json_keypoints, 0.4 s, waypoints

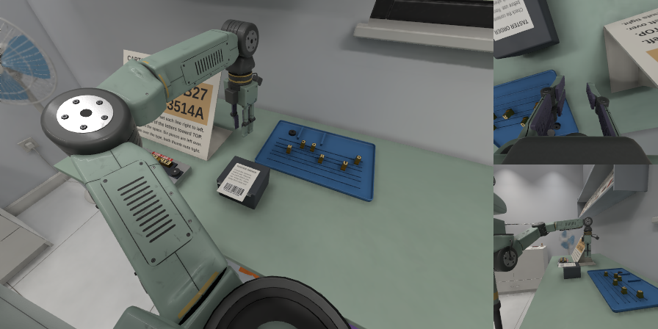R 718 230 943, -1 0 -100, 36 93 0, 38. Base. Head 21 46. Camera 231 28 1319, 64 24 -73, 35 -94 0
{"arm": {"points": [719.0, 230.1, 1062.9, 707.7, 203.2, 943.0, 728.7, 257.0, 942.8]}, "base": [0.0, 0.0, 0.000], "head": [0.360, 0.811]}

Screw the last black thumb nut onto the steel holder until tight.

{"arm": {"points": [783.0, 175.1, 1062.0, 796.5, 149.4, 942.0, 770.3, 200.9, 941.9]}, "base": [0.0, 0.1, 0.000]}
